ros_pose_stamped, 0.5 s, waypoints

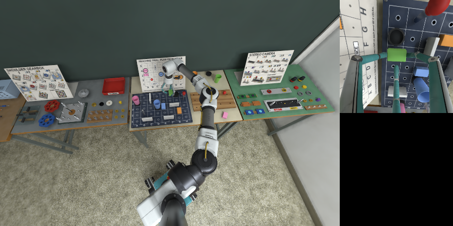R 644 -458 79, 0 0 -100, -58 81 0, 50, tips 0 -35 199, 30 21 200, -20 11 197. Base. Head -36 62. Camera 66 -48 1031, 37 -27 -89, -59 -81 0
pose: {position: {x: 0.6437, y: -0.4575, z: 0.0795}, orientation: {x: 0.306, y: -0.952, z: -0.001, w: 0.002}}
gripper: {position: 0.0502}
thumb: {thumb_x: 0.0000, thumb_y: -0.0354, thumb_z: 0.1993}
index: {index_x: 0.0297, index_y: 0.0210, index_z: 0.1996}
middle: {middle_x: -0.0198, middle_y: 0.0112, middle_z: 0.1970}
base: {forward: 0.0000, left: 0.0000, turn_left: 0.000}
head: {pan: -0.631, tilt: 1.084}

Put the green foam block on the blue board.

pose: {position: {x: 0.6517, y: -0.4576, z: 0.0500}, orientation: {x: 0.257, y: -0.966, z: 0.002, w: 0.000}}
gripper: {position: 0.0426}
thumb: {thumb_x: 0.0000, thumb_y: -0.0330, thumb_z: 0.1995}
index: {index_x: 0.0288, index_y: 0.0141, index_z: 0.1996}
middle: {middle_x: -0.0283, middle_y: 0.0162, middle_z: 0.1992}
base: {forward: 0.0000, left: 0.0002, turn_left: 0.000}
head: {pan: -0.628, tilt: 1.084}
